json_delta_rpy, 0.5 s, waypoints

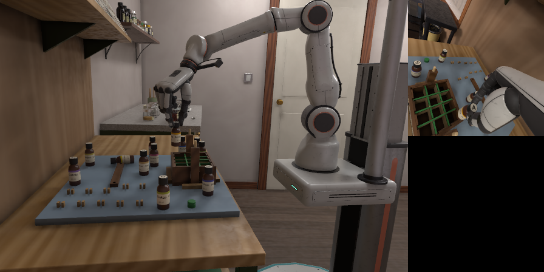R 588 -25 198, 0 -1 -100, 79 61 -1, 8, tips 21 44 176, 23 83 178, 9 64 90, -14 60 80, -31 59 72. Base. Camera 626 1004 365, -13 -97 -21, -99 13 2

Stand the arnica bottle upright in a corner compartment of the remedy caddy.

{"arm": {"position": {"x": -13.5, "y": 123.6, "z": -11.2}, "rotation": {"roll": 0.4, "pitch": -0.1, "yaw": 0.1}, "grip": 0.00, "thumb": {"thumb_x": 1.9, "thumb_y": 17.5, "thumb_z": -4.8}, "index": {"index_x": 2.5, "index_y": -16.4, "index_z": -5.7}, "middle": {"middle_x": -0.1, "middle_y": 0.1, "middle_z": -0.1}, "ring": {"ring_x": -0.2, "ring_y": 0.4, "ring_z": -0.4}, "little": {"little_x": 0.5, "little_y": 0.0, "little_z": 0.0}}, "base": {"forward": -0.1, "left": 0.0, "turn_left": 0.0}}
